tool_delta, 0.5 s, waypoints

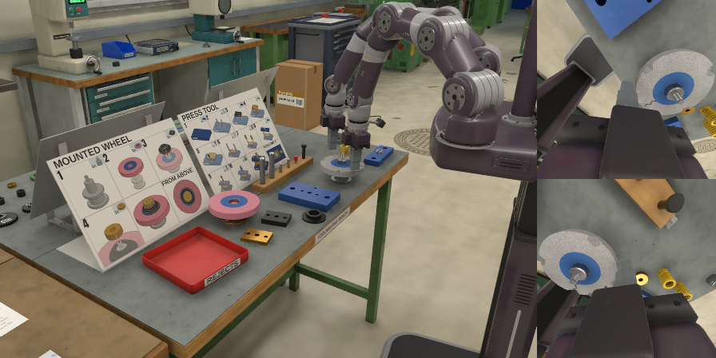R 225 618 1635, -1 100 0, -27 0 96, 0. L 277 617 1453, 0 100 0, -26 0 97, 0. Base. Camera 711, 0 42 91, 100 0 0

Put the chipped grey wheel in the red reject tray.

R499497521500499500501 L500504521500500499500 B500500500
